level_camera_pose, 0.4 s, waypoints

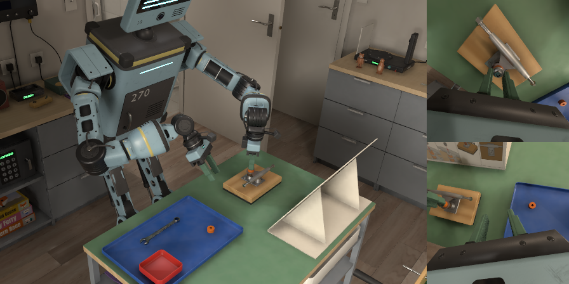R 42 907 1322, 54 82 -17, -29 0 -96, 42. L 191 966 1480, -1 100 1, -13 1 -99, 21. Base. Camera 1862, 2 51 86, 100 -4 0
R510727580554582483471500404042 L548741620499600501487501401021 B500500500

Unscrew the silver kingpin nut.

L548741620499600500411499454021
